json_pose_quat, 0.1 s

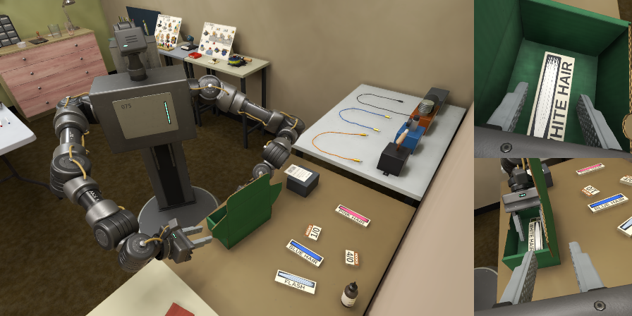R 620 114 175, -37 80 -47, 91 42 0, 40. L 486 249 32, 27 -59 -77, -91 -42 0, 59. Base. Camera 1147 114 867, -76 17 -62, 26 96 -5
{"right": {"position": [0.620, 0.114, 0.175], "rotation": [0.433, -0.462, -0.722, -0.278], "gripper": 0.040}, "left": {"position": [0.486, 0.249, 0.032], "rotation": [0.187, 0.791, -0.506, 0.287], "gripper": 0.059}, "base": [0.000, 0.000, 0.000]}

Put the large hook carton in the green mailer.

{"left": {"position": [0.487, 0.250, 0.063], "rotation": [0.186, 0.791, -0.506, 0.288], "gripper": 0.064}}
